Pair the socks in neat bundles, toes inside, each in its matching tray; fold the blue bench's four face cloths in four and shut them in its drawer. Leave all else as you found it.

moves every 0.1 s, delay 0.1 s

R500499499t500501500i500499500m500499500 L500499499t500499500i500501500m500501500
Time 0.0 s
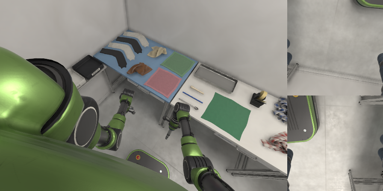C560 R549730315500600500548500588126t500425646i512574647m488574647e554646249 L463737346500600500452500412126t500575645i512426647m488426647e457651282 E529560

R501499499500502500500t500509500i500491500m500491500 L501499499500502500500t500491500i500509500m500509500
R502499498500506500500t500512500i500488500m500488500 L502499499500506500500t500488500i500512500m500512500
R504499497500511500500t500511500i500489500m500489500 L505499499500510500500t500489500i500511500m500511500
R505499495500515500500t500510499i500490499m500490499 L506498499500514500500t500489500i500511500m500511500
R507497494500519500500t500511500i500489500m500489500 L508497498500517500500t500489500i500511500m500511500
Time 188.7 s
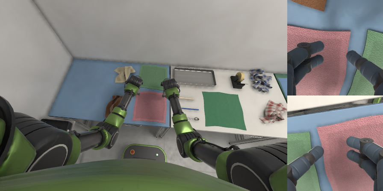C563 R540713368500600500486500401034t500474646i512525647m488525647e550647265 L486713374500600500508500600034t500526646i512475647m488475646e453647276 E506563

R499510499 L501510498
R498520500500499500500 L502520498500501500500
R497528501 L503527497
R498528502 L503527497
R498524502 L502524497501501500500
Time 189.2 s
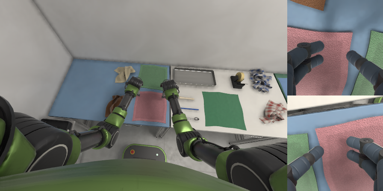C563 R540718368500600500486500401034t500474646i512525647m488525647e550647267 L487718373500600500508500600034t500526646i512475647m488475646e454647277 E506563

R499520501501499500500 L501521498
R499516500 L500517498
R500513499 L500513498
R500510499 L500510499
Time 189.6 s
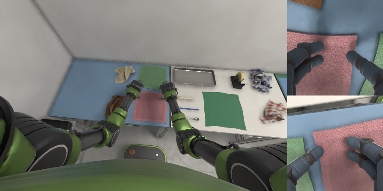C563 R539726369500600500487500401034t500474646i512525647m488525647e550646269 L488726373500600500509500600034t500526646i512475647m488475646e454647278 E506563

R500508499 L500508499
R500506499 L500507499
R500505499
L500503499
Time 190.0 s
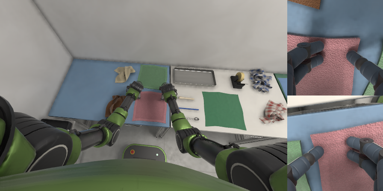C563 R539729369500600500487500401034t500474646i512525647m488525647e550646270 L488729373500600500509500600034t500526646i512475647m488475646e455646279 E506563

hold
hold
Rm500500499
Rt500499500
Lm500500501
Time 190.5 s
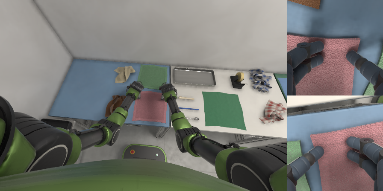C563 R539729370500600500487500401034t500474646i512525647m488525646e550646271 L488729374500600500509500600034t500526645i512475647m488475646e455646280 E506563

Rt500505500i500495500m500496501 Lt500495500i500505500m500504501
R500503497 L499503498
Ri500495500 L499503497t500495500i500505500m500505500
R499503495t500505500i500495500m500495500 L499503496t500495500i500505500m500506500
Rt500505500i500495500m500495500 L499503495t500495500i500505500
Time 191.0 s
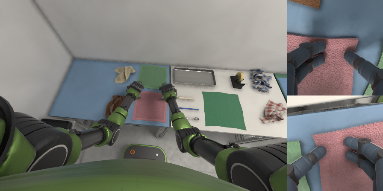C563 R539729370500600500487500401026t500478646i512522646m488522647e550646271 L488729373500600500509500600026t500522645i512479647m488478647e455646280 E506563

R500503495t500505500i500495500m500495500 L499503495t500495500i500505500m500505500
R500503495t500505500i500496500m500495500 L499503495t500495500i500505500m500505500
R500503495t500505500i500496500m500496500 L499503495t500495500i500505500m500505500
R500503495t500505500i500496500m500496500 L499503495t500495500i500505500m500505500
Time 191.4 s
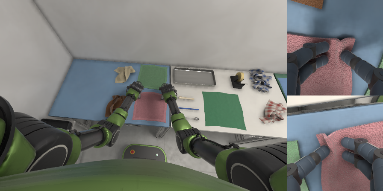C563 R539729369500600501487501401016t500484645i512517646m488517646e550646270 L488729372500600501509499600015t500516645i512484646m488484646e455647279 E506563

R500502495t500505500i500496500m500496500 L499503495t500496500i500505500m500505500
Rt500505500i500496500m500496500 Lt500496500i500504500m500504500
R500503495t500505500i500496500m500496500 L499503495t500495500i500505500m500505500
R500503495t500505500i500496500m500496500 L499503495t500495500i500505500m500505500
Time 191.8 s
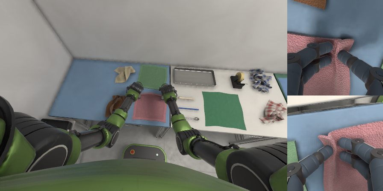C563 R539729368500600501487501401007t500489646i512513646m488512646e550647269 L488729372500600501509499600007t500512646i512488646m488488646e454647278 E506563

R500503494t500501500i500495500m500496500 L499503494t500500499i500505500m500505500
R500503495499500500500i500495500m500495500 Lt500500499i500506500m500506500
Ri500495500m500495500 Li500506499m500506499
Ri500494500m500495500 Li500506500m500506500
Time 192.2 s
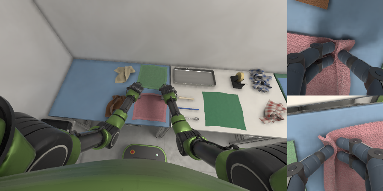C563 R539729367500600501487501401003t500489646i512510647m488509647e550647268 L488729371500600501509499600004t500513646i512492647m488492647e454647277 E506563

Ri500494500m500495500 Lt500498499i500506499m500506499
Ri500493499m500494500 Li500504499m500502499
Ri500498499m500493499 Lt500486494i500510495m500510495
Rt500515494i500488495m500490495 L499504499t500474487i500519490m500519490
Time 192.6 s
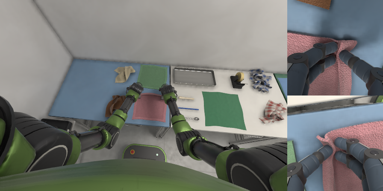C563 R539729367500600501487501401002t500488647i512507648m488506648e550647268 L488729371500600501509499600003t500515646i512495647m488495647e454647277 E506563

Rt500526486i500479489m500482489 Lt500467480i500525485m500525485
Rt500534478i500473484m500475484 Li500523486m500524486
hold
Rt500531480i500475486m500477486 Lt500471482
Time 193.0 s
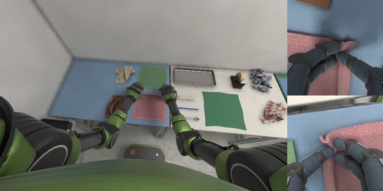C563 R539729367500600500487500401000t500491645i512505646m488503646e550647268 L488729370500600501509499600000t500511644i512498646m488497646e454647277 E506563

R501501496 L498501497
R501494495502500499500 L498494495501500500500
R500486492503500499500 L498486493503500500500
R500478490505500499500 L498478490505500500500
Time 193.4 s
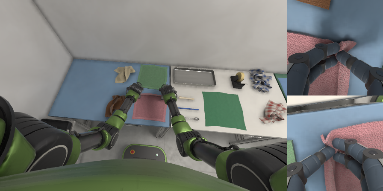C563 R538728366500600501487501401000t500491645i512504646m488503646e550647266 L488728369500600501509499600000t500510644i512498646m488497645e454647275 E506563

R500474487506500499500 L498473487506500500500m500522487
R499471483507500499500 L497472483507500499500
R499471479507500499500 L497472480507500499500
R498473476507500499500 L496473477507500499500
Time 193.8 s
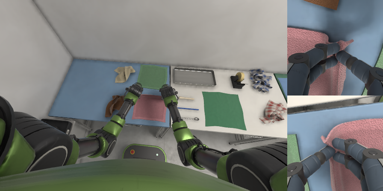C563 R538720362501600508487508401000t500491645i512504646m488503646e551649258 L487720366501600508509492599000t500510644i512498646m488498645e451649267 E506563

R499476473508500499500 L495475474507500500500
R498480471508500499500 L495479471508500500500
R498484469509500499500 L495483469509500499500
R498488467509500499500 L495488467509500499500
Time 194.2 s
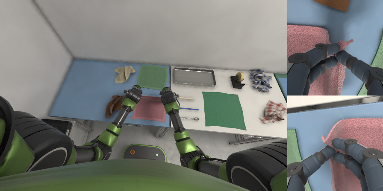C563 R537713354502599517488517402000t500491645i512504646m488503646e553651245 L486713358502599517510483598000t500510644i512498646m488498645e446651256 E506563

R498491467508500499500 L495492467509500499500
R499494475506500499500 L496495476
L497497486
hold
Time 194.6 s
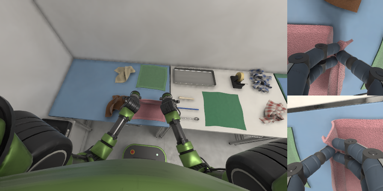C563 R537710345503597525488525404000t500491645i512504646m488503646e557650233 L485710349503597525509475596000t500510644i512498646m488498645e439650245 E506563

hold
hold
hold
R500504488502500500500 L498504489503500500500
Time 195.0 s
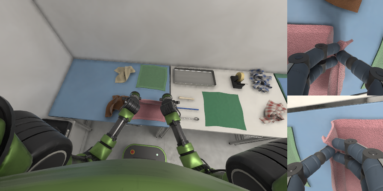C563 R536709345503597526488526404000t500491645i512504646m488503646e557650231 L485710348503597525509474596000t500510644i512498646m488498645e438650243 E506563

R499507479505500499500 L497507480505500500500
R499511472507500499500 L496511473507500500500
R498513472508500499500 L496513472508500499500
R498517473508500499500 L496516473508500499500
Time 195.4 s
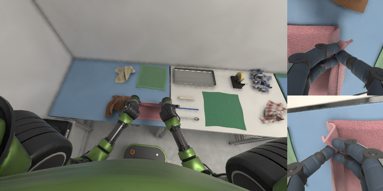C563 R536712339503595531488531406000t500491645i512504646m488503646e559649226 L484712343504595531509469595000t500510644i512498646m488498645e435649239 E506563

R498520475507500499500 L496519475508500499500
R498522477507500499500 L496522477508500499500
R499523479507500499500 L496524479507500500500
R499522482507500499500 L497523482507500500500
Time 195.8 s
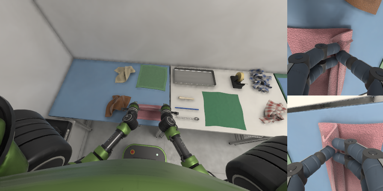C563 R535718332504592539488539409000t500491645i512504646m488503646e564647220 L483718336505592539509461592000t500510644i512498646m488498645e429647234 E506563

R500522484506500499500 L497521485506499500500
R500520487505500499500 L497520488505499500500
R500518490505500499500 L498518490504499499500
R501513494 L498513493503500500500
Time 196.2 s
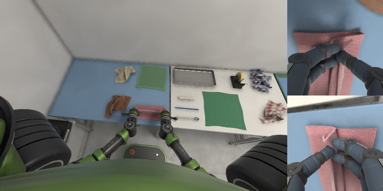C563 R535724327505589545489545411000t500491645i512504646m488503646e567647218 L483724331505589545508455589000t500510644i512498646m488498645e425646233 E506563

hold
R501503498
hold
hold
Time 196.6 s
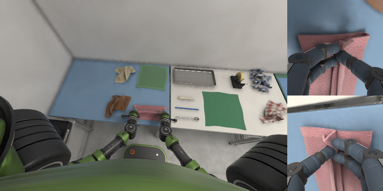C563 R535727326505588547489547412000t500491645i512504646m488503646e568647218 L483727330505588547509453588000t500510644i512498646m488498645e425646234 E506563

hold
R501501497
R500502494 L498502500
R500503492 L498503500
R500503491 L499503500
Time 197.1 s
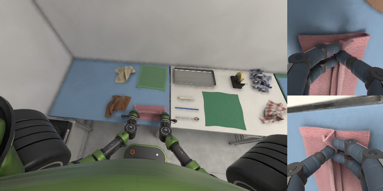C563 R534727325505588547489547412000t500491645i512504646m488503646e568646218 L483727330505588547509453588000t500510644i512498646m488498645e425646234 E506563

hold
hold
R501501498
hold
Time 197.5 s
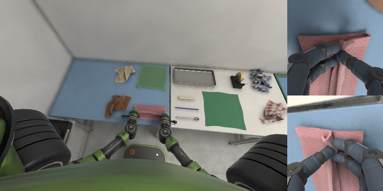C563 R534727324505588547489547413000t500491645i512504646m488503646e569646217 L483727330505588547509453588000t500510644i512498646m488498645e425647234 E506563

hold
Rt500527484i500480489m500481489 L498501499t500475485i500518489m500518489
Rt500510493i500496496m500497496 Lt500490494i500502496m500502496
Rt500490499i500514500m500515500 Lt500509500i500483500m500484501
Rt500483501i500521501m500522501 Lt500516502i500477502m500478502
Rt500480502i500522501m500523502 Lt500519503i500477502m500478502
Rt500488502i500513501m500514501 Lt500512502i500487501m500487501
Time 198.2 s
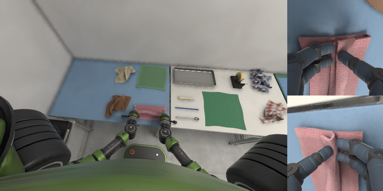C563 R534727324505588547489547412012t500485644i512513646m488513645e570646217 L483727330505588547509453588012t500516644i512487645m488486646e425647234 E506563

Rt500496500i500508500 Lt500504500i500492500m500492500
Ri500506501m500505501 Li500494501m500494501
Rt500501500i500506501m500505501 Lt500499500i500494501m500494501
R500501498 L500501499
R499501497i500506501m500506501 L500501498m500494501
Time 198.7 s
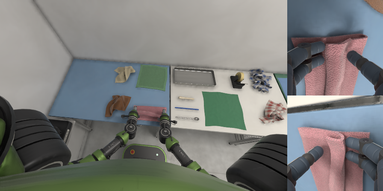C563 R534727324505588547489547413033t500474645i512523646m488523646e570646217 L483727330505588547509453588033t500527645i512477646m488477646e425647234 E506563

R499500496i500506502m500506502 L500500496i500494502m500494502
R499499495i500506502 L499500495i500494502m500494502
R500498494 L499499494
R500498493 L499498492
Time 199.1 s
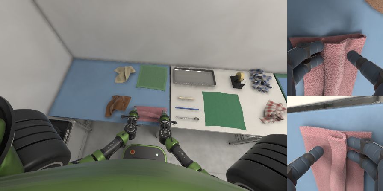C563 R534726323505588547489547412035t500474646i512526646m488526647e570646217 L483727329505588547509453588035t500526646i512475646m488474646e424646234 E506563

R499497492 L499496491
R499494490499500501500i500503501 L499493490499500500500
R499490488496500501500i500502501m500501500 L498490488496500500500i500498501
R499485486494500501500i500499500m500498500 L498485486494500500500i500501500m500501500
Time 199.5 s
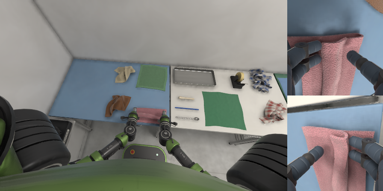C563 R534725320505589546489546412038t500474646i512529648m488529648e572645216 L482725327505589546509454588038t500526646i512471647m488471648e422646233 E506563

R499481484492500501500i500496499m500497499 L497482484492500501500i500503499m500503499
R500479484492500501500m500497499 L497479485492500501500i500504499m500504499
R501478486492500501500 L496478487492500501500
R502480491491501501500 L496479491491498500500
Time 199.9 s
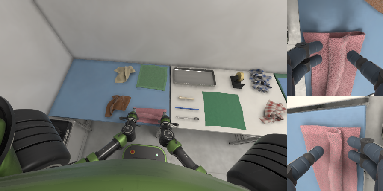C563 R534719315504592539488539409035t500474646i512526647m488526647e575643212 L481719322504592539509461592036t500526646i512474647m488474647e418644230 E506563

R504482496490504502500m500499500 L497482497490495500500
R505484502489505502500 L497484501488493500500
R506485506488506503500 L497486505488492499500
R508486510488506503500 L497486508487492499500
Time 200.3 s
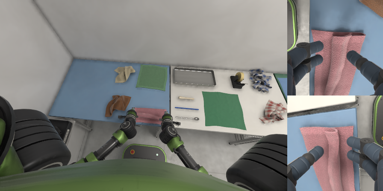C563 R535714314503596528484528405035t500474646i512526647m488525647e574643210 L480714321502596528504472596035t500526646i512474647m488474647e419644229 E506563

R510487513488507503500 L497487512488492499500
R509490512490506502500 L498490511490493499500
R506494508
L499497503497498500500
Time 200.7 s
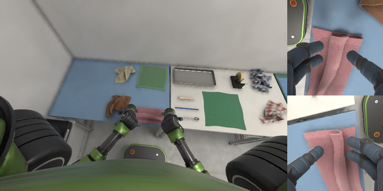C563 R538710317502599515476515404034t500474646i512526647m488525647e567645213 L479710323502599516495484599035t500526646i512474647m488474647e425646230 E506563

hold
R500499499
hold
R498500500499500500500t500496500i500504500m500504500 L501500500499500500500t500504500i500496500m500496500
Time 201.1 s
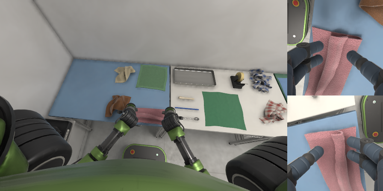C563 R538709317502599514476514404034t500474646i512526647m488525647e566645214 L479709324502599514494486599035t500526646i512474647m488474647e427646231 E506563

R490502503496500501500t500487500i500512500m500512500 L506503502496501500500t500512500i500488500m500488500
R482505506493499501500t500485500i500515500m500515500 L512505505493501501500t500515500i500485500m500485500
R476507508491498501500t500488500m500512500 L516507507491502501500
R474509508490498501500 L518508508490503501500
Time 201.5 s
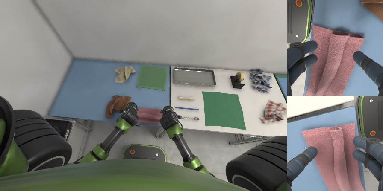C563 R535710319501600509476509403058t500462646i512537647m488536647e565647217 L481710325501600509495491599058t500538646i512463647m488463647e428647233 E506563

R475509508489498501500 L516510506489503501500
R477509507489498502500 L514510505489503501500
R481510506489498502500 L512510504489503501500
R484510504489498502500 L510510503489503501500
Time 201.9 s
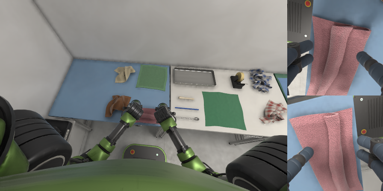C563 R527714321500600497478497402065t500458646i512541647m488540647e562649227 L486714326500600497498503600065t500542646i512459647m488459647e434649240 E506563

R488511503489498501500 L508511502489503501500
R492511502490498501500 L506511502490503501500
R496512501493499501500 L503512501493502501500
R498513500 L501512500
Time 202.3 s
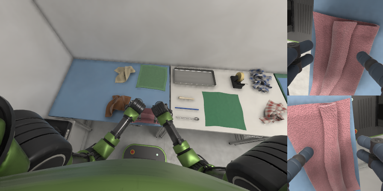C563 R523717322499599485481485403065t500458646i512541647m488540647e558650234 L489718327498599485501515599065t500542646i512459647m488459647e440650247 E506563

R499513498498500500500 L500513498
R499514497 L500514497
R500515496 L500515496
R500515496 L500515496
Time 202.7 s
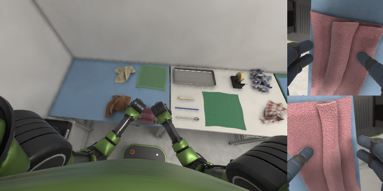C563 R523722321498598482481482403065t500458646i512541647m488540647e556651237 L489722327498599483502517599065t500542646i512459647m488459647e441651249 E506563

R500511497 L500511497
hold
hold
hold
